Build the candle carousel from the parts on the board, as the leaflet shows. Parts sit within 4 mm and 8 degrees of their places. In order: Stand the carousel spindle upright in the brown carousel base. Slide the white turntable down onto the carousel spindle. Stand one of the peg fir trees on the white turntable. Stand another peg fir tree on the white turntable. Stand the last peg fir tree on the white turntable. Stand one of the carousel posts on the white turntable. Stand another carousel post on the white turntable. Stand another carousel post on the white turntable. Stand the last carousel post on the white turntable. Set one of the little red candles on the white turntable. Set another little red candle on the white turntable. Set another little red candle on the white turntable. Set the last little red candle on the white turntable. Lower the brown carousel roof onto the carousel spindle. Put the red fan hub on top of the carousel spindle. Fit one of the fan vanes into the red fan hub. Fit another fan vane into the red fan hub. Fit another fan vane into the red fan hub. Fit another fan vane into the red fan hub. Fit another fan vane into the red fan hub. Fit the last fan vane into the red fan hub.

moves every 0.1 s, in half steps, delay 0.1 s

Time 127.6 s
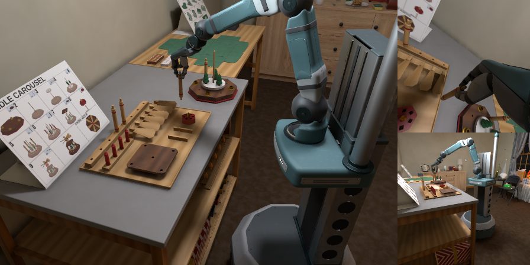C534 R482639563498600500422499562004t515533624i516558625m507545562e572553498

R556504605501522498500
R553504603501520498500
R549506598502520501500
R545512590502518501500
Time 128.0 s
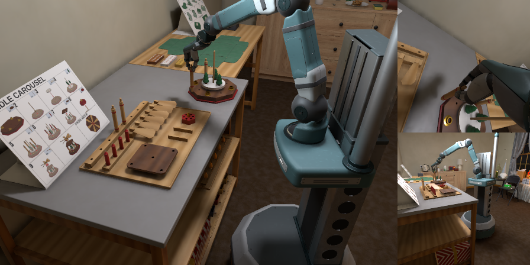C534 R493640584499600500433499574004t515533624i516558625m507545562e571554505

R534518567501512498500
R521522544501506498500
R512514521
R505504506502502501500
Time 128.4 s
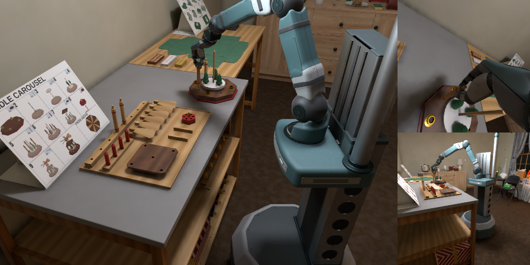C534 R500644599500600501440499580004t515533624i516558625m507545562e570557512

hold
hold
hold
R500504500503498500500
R499508502504498501500
